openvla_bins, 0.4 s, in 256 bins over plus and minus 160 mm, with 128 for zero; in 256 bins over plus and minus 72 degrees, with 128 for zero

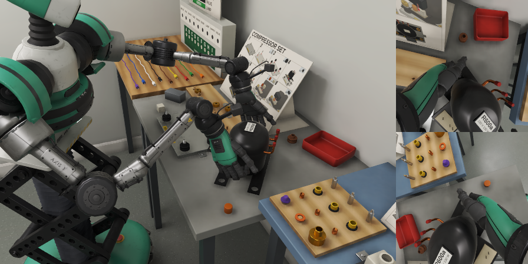R 143 70 971, 67 17 72, -1 97 -22, 0, tips 65 96 80, 24 81 104, 4 84 111, -13 78 106, -31 68 91. L 185 -1 1083, -1 93 -36, -47 -32 -82, 0, tips 64 -95 80, 23 -80 104, 5 -84 111, -13 -78 106, -31 -69 91. Base. Camera 1485, -1 -84 -55

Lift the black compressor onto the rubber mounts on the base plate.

130 123 139 135 130 125 0 128 128 128 128 128 128 128 128 128 128 128 128 128 128 128 125 132 115 129 130 127 0 128 128 128 128 128 128 128 128 128 128 128 128 128 128 128 128 128 128
